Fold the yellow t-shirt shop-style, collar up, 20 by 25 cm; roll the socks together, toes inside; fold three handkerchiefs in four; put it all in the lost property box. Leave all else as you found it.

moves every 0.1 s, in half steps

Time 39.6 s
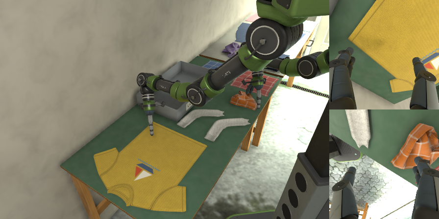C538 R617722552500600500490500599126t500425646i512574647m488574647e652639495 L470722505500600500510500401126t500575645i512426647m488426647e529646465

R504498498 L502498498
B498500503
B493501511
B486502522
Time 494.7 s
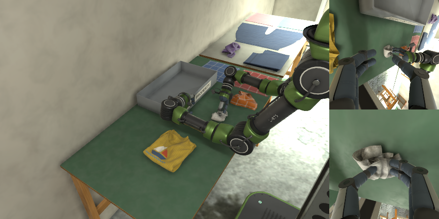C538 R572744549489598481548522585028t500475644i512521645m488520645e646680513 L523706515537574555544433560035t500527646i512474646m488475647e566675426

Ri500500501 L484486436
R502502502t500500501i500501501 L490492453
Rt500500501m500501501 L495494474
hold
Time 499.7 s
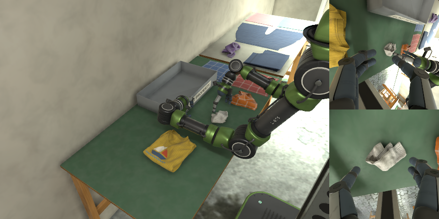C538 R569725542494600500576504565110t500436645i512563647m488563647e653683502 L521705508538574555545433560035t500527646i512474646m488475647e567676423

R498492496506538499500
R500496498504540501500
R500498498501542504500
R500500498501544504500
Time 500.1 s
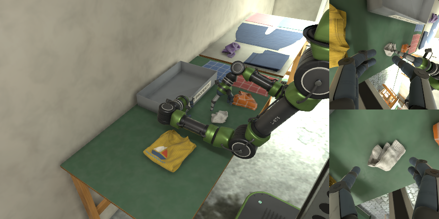C538 R569725542495600503589503546110t500436645i512563647m488563647e656684499 L521705508538574555545433560035t500527646i512474646m488475647e567676423

R500498498499544504500
R500498498499544504500
R500498498499544506500
R500498498501544506500
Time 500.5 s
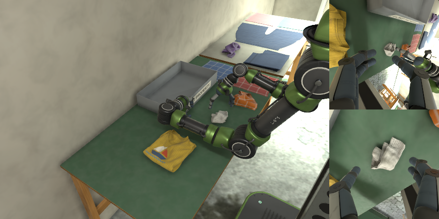C538 R568725542493600504597506522110t500436645i512563647m488563647e660684496 L521705508538574555545433560035t500527646i512474646m488475647e567676423

R500498498501544506500
R500500498499544504500
R500498498499544506500
R502500498499544504500
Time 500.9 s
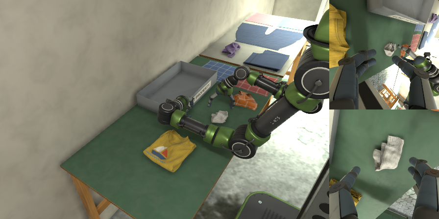C538 R568725542492600505600508498110t500436645i512563647m488563647e663685494 L521705508538574555545433560035t500527646i512474646m488475647e567676423

R502500498501536504500
R500498498501524504500
hold
R502498500
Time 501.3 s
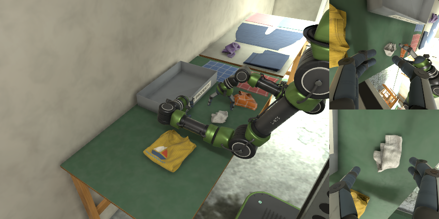C538 R568725542491599507598510484110t500436645i512563647m488563647e665685493 L521705508538574555545433560035t500527646i512474646m488475647e567676423

R502500500500500500500
hold
R502502500t500496500i500504500m500504500
R502516502498502496500
R501532504495504493500
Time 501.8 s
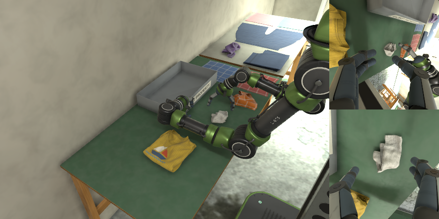C538 R568726542492599506598509484117t500432645i512566647m488566647e664685493 L521705508538574555545433560035t500527646i512474646m488475647e567676423

R501546504493506491500
R499552506493506491500
R501552504493506491500
R501550504493506491500
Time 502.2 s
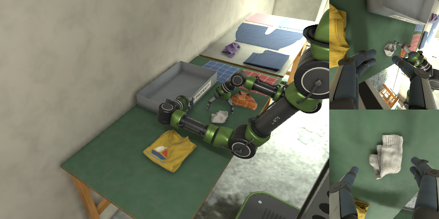C538 R568735543497600502598503480118t500432645i512567647m488567647e662684494 L521705508538574555545433560035t500527646i512474646m488475647e567676423

R500548502
R500546500
R502546500
R502542498
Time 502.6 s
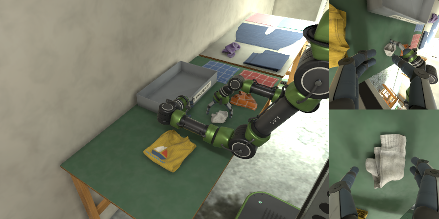C538 R568742543500600500598501479118t500432645i512567647m488567647e660684495 L521705508538574555545433560035t500527646i512474646m488475647e567676423

R502530500
hold
hold
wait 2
Rt500509500i500492500m500492500
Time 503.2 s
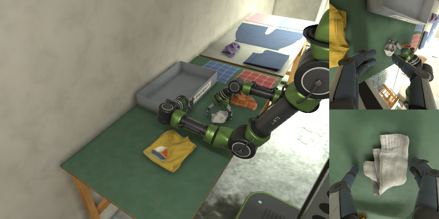C538 R568745543499600500598501479118t500432645i512567647m488567647e660684496 L521705508538574555545433560035t500527646i512474646m488475647e567676423

Rt500512500i500488500m500488500
Rt500512500i500488500m500488500
Rt500511500i500489500m500488500
Rt500512500i500488500m500488500
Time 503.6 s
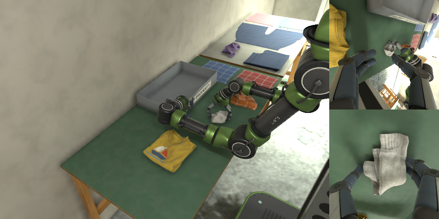C538 R568745543499600500598501479092t500445646i512554647m488554647e660684495 L521705508538574555545433560035t500527646i512474646m488475647e567676423

Rt500512500i500488500m500488500
Rt500511500i500489500m500489500
Rt500504500i500497500m500496500
Rt500509499i500493499m500493499
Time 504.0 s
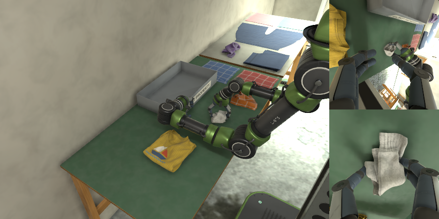C538 R568745543499600500598501479067t500458646i512542647m488542647e660684495 L521705508538574555545433560035t500527646i512474646m488475647e567676423

Rt500512498i500490499m500490499
Rt500512498
Rt500509499i500492500m500492500
Ri500495500m500494500
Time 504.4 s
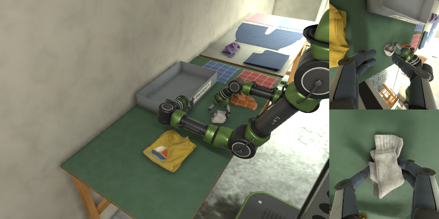C538 R568745543499600500598501479047t500469644i512533646m488533646e660684495 L521705508538574555545433560035t500527646i512474646m488475647e567676423

Rt500502501i500496500
hold
hold
hold
hold
hold
Rt500499500
hold
hold
Ri500500501m500500501
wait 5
R502492498
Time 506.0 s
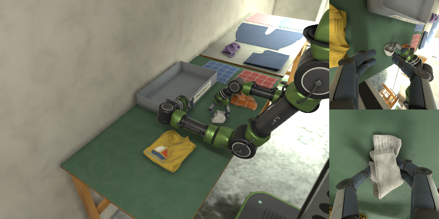C538 R568745543499600500598501479043t500470645i512530647m488530647e660684495 L521705508538574555545433560035t500527646i512474646m488475647e567676423

R502486498
R502478498
R502474500
R502468500
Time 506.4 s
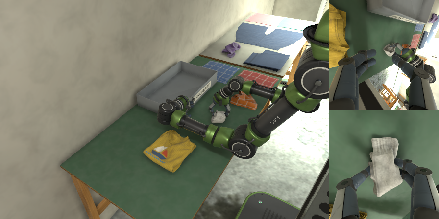C538 R568743543499600500598501479043t500470645i512530647m488530647e660684495 L521705508538574555545433560035t500527646i512474646m488475647e567676423

R502464500
R502460500
R502458500
R502458500
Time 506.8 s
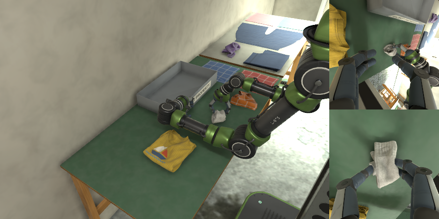C538 R568737543499600500598501479043t500470645i512530647m488530647e660684495 L521705508538574555545433560035t500527646i512474646m488475647e567676423

R502458500
R502462498
R502466498
R502476498t500492501i500508500m500508500
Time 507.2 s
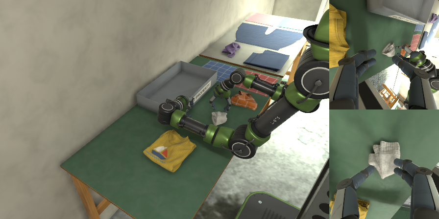C538 R568731543499600500598501479043t500470645i512530647m488530647e660684496 L521705508538574555545433560035t500527646i512474646m488475647e567676423

Rt500490501i500510500m500510500
hold
hold
hold
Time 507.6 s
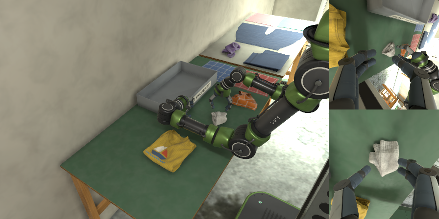C538 R568729543499600500598501479062t500460646i512539647m488539647e660684496 L521705508538574555545433560035t500527646i512474646m488475647e567676423

hold
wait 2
R506494503502488504500t500501500i500499500m500499500 L510504517498500502500t500495500i500505500m500506500
R511490507503476508500t500505499i500496499m500496499 L521510534495500505500
R517486508504466512500t500501500i500499500m500499500 L529514549493500505500t500495500m500506500
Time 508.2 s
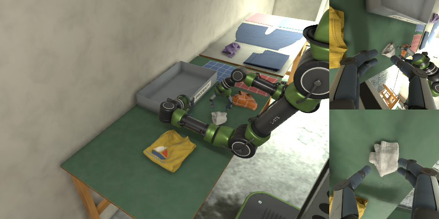C538 R569728544497600501599503486058t500462645i512538646m488537646e660684495 L522706511537576554545435561027t500523646i512478646m488479647e567676423

R517486508504462514500t500506499i500496499m500496499 L531516554491500505500t500495500i500505500m500506500
R517486508504460514500t500501500i500498500m500499500 L533518554491500505500t500495500i500505500m500506500
R513488508504460514500t500504500i500497500m500497500 L533520552491500505500t500495500m500506500
R511488507504460514500t500499500i500500501m500500501 L533520550491500507500t500495500i500505500m500506500
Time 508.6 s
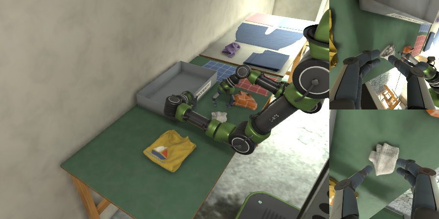C538 R571726545489599502599510508053t500465645i512535646m488535646e663685494 L527709519535579550547439564016t500517646i512483646m488485647e568676427

R511490507504460514500 L532520548491500507500t500495500i500505500m500506500
R509492505504460514500t500498500 L532522548491500507500t500495500i500505500m500506500
R509494505504460514500 L532524546491500505500t500495500i500505500m500506500
R506496503504460512500 L534526544491500505500t500495500i500505500m500506500
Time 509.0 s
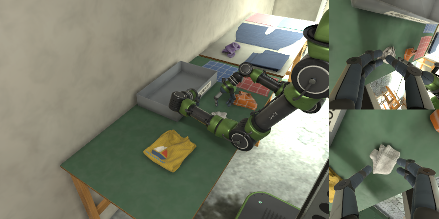C538 R572725546482598501594517531055t500464645i512536647m488536647e663685494 L532713527532583545549445567004t500511646i512488647m488492647e569675431

R504496501504460512500 L534526544491500505500t500495500i500505500
R502498500500462514500 L534526542491500505500t500495500i500505500
R500500500496462515500 L532526542491500505500t500496500i500505500
R498502502494462515500 L532526542493500505500t500498499i500502499m500503499
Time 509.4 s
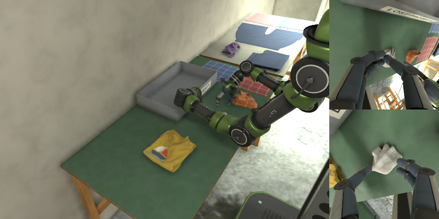C538 R572725546474597496583524550055t500463645i512536647m488536647e662684496 L538718534530587540551450570000t500506646i512494647m488495647e570674435

R494502503492462515500 L532528542493500505500t500494497i500504498m500506497
R492504501492462515500 L533530540495500505500t500491495i500506497m500508496
R490506501492462515500 L535530540t500488494i500509496m500510495
R488508500492462515500 L537534538t500494498i500504499m500505498
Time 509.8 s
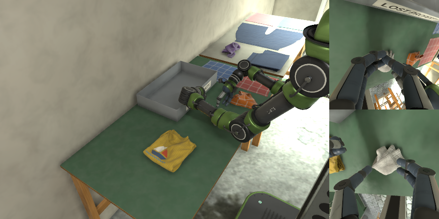C538 R570726547468594486568533565055t500463645i512536647m488536647e658684500 L543723541528588538552453571000t500503644i512496645m488497646e571673439

R488508502492462515500 L539536537t500499500i500500501m500501499
R488510500492462515500 L541538533
R488510500492462517500 L538538531
R490512497492462515500 L536538526i500501499m500502499
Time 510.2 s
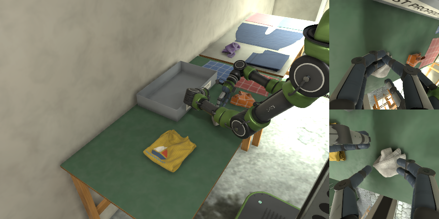C538 R568728547465590476552541575055t500463645i512536647m488536647e653683507 L548729546528588538552453571000t500504645i512495647m488496646e573672443

R492514497494464515500 L531536518
R494518497495474511500 L526536513
R495522495 L523536507
R497530492 L519536504
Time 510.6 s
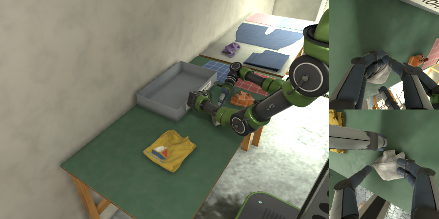C538 R567731546463587467536546581055t500463645i512536647m488536647e649681512 L553736549528588538552453571000t500504645i512495646m488496646e573671445

R497534492 L516536502
R497536492 L514534500
R499536492 L512532498
R499532494 L509528495t500497499i500502499m500506499
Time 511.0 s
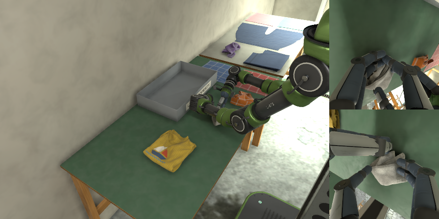C538 R566737545463587467536546581055t500463645i512536647m488536647e648681513 L555741550528588538552453571000t500504645i512495646m488496646e573670447

R499528494 L507526495t500492496i500506497m500510497
R498524496 L505522493t500489494i500508496m500512495
R498520496 L503520496m500511495
R499514496 Lt500490495
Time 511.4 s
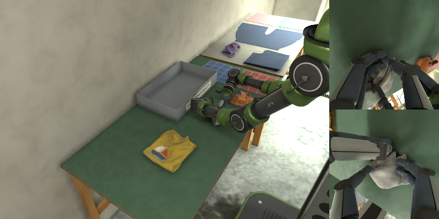C538 R566741545463587467536546581055t500463645i512536647m488535647e648680513 L556745549528588538552453571000t500503644i512496645m488498646e573669448

hold
Rm500502500 L502500498
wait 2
Rm500504500
Rm500505501
hold
Rm500505501
Rm500506501
hold
Rm500506501
Rm500507502
L500498498
Rm500507502
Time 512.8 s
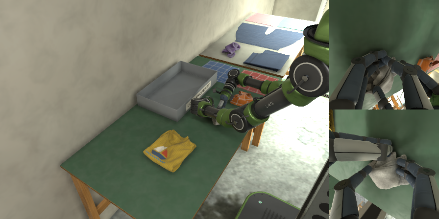C538 R566741545463587467536546581054t500463645i512536647m488534646e648680513 L556746549527588538552453571000t500503644i512496645m488498646e573669448

hold
Rm500508501
hold
hold
hold
Rm500509501
hold
hold
hold
Rm500510501
Rm500510502
hold
hold
Rm500511501
hold
hold
hold
hold
hold
Rm500512501
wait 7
Rm500513500
L502500498
L500504498
R502504498 L499506496
hold
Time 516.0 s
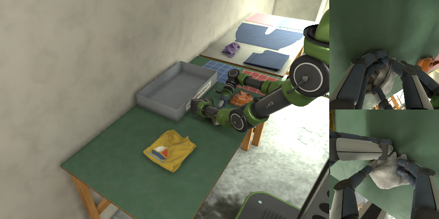C538 R566741545463587467536546581055t500463645i512536647m488536646e648680513 L556746549527588538552453571000t500503644i512496645m488499646e572668449

R502504502m500512501
R503504506 L502502498
R506504513
R506504517
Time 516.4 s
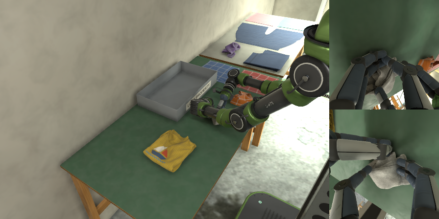C538 R566741546463587467536546581055t500463645i512536647m488536646e647680514 L556747549528588538552453571000t500503644i512497645m488499646e572668449

R507504521
R507504525
R507504525
R508504527m500512502
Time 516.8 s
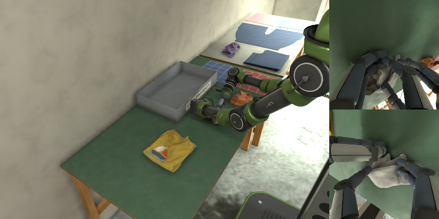C538 R567741549463587467536546581055t500463645i512536647m488536646e646679517 L556747549528588538552453571000t500503644i512497645m488499646e572668449

R508504527
R508504527
R507504525
R505504526
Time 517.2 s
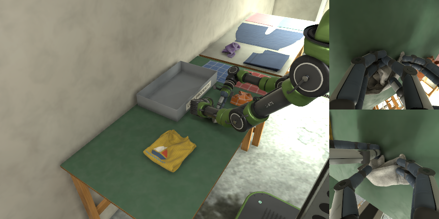C538 R568741554463587467536546581055t500463645i512536647m488535647e645678520 L556747549528588538552453571000t500503644i512497645m488499646e572668449

R505504524
Rm500514501
hold
hold
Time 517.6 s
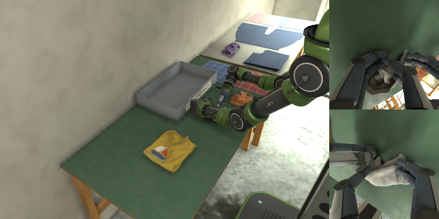C538 R568741557463587467536546581055t500463645i512536647m488535647e644677522 L556747549528588538552453571000t500503644i512497645m488499646e572668449

hold
hold
hold
Rm500515501
hold
hold
hold
hold
hold
hold
Rm500516500
hold
hold
Rm500515501
hold
hold
hold
hold
hold
hold
hold
Rm500514501
hold
hold
hold
hold
hold
Rm500513502
hold
hold
hold
hold
R502504498
hold
hold
Rm500513501
hold
hold
hold
hold
Rm500513500
hold
hold
hold
hold
Rm500512501
hold
hold
hold
hold
hold
hold
hold
hold
hold
Rm500511501
hold
hold
hold
hold
hold
hold
hold
hold
hold
hold
hold
hold
hold
Rm500510501
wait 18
R507504495
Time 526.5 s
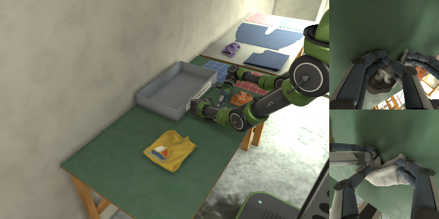C538 R568741557463587467536546581055t500463645i512536647m488536647e644677522 L556747549528588538552453571000t500503644i512497645m488499646e572668449

R515504492 L502500498
R521504489 L500492500
R524504487 L500482502
R526504486 L504470503
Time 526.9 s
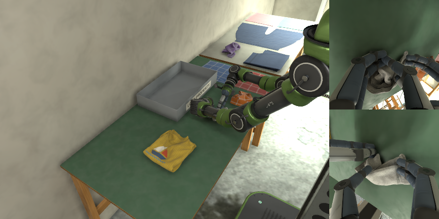C538 R570741556463587467536546581056t500463645i512536647m488536647e646678520 L556746549528588538552453571000t500503644i512497645m488499646e572668448

R526504486 L509462505
R524504487 L518464502
R521506489 L526470499
Rm500508501 L529484492
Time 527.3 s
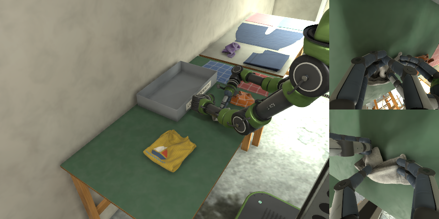C538 R574741555463587467536546581056t500463645i512536647m488537647e648679518 L558741550527588538552453571000t500503644i512497645m488499646e575671446

Rm500508502 L527498488
L516514484
L508522483
L500526482
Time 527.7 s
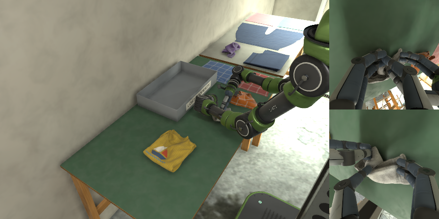C538 R575741555463587468536546581055t500463645i512536647m488536647e649679518 L561741548527588538552453571000t500503644i512497645m488499646e577673443

L498526484
L496522488
Rm500509501 L499520492
hold
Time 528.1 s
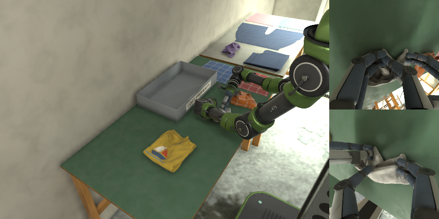C538 R575741555463587468536546582055t500463645i512536647m488536647e649679518 L561745546528588538552453571000t500503644i512497645m488500646e577673443

R503506494 L499510496
hold
hold
Rm500508500
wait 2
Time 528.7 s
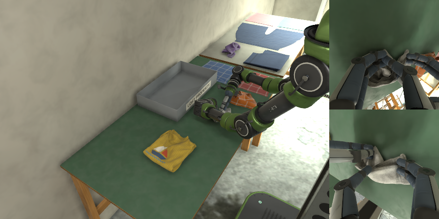C538 R575741554463587468536546581056t500463645i512536647m488536646e649680517 L561746546528588538552453571000t500503644i512497645m488501645e577672443

hold
hold
hold
hold
Rm500507501
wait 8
Rm500506501
hold
Rm500506502
R504504499
R505504507
R506504515
R507504521
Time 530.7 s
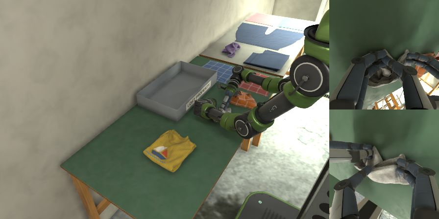C538 R575741556463587467536546581054t500463645i512536647m488533647e648679518 L561746546528588538552453571000t500503644i512497645m488501645e577673443

R505502524
R503502522m500510501
R499502520
R496502519
